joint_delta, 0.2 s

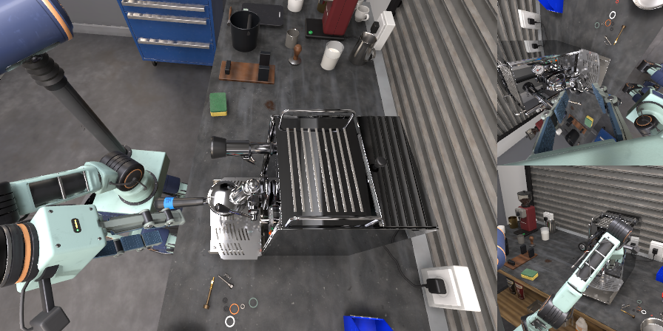R joints -64 -42 -56 63 -17 106 -130, 313 -234 342, 51 35 -79, -65 -45 -62, 59. Torso joints 156. Camera 462 -313 779, -1 45 -89, 100 8 3

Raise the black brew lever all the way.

R490509494461498532493502
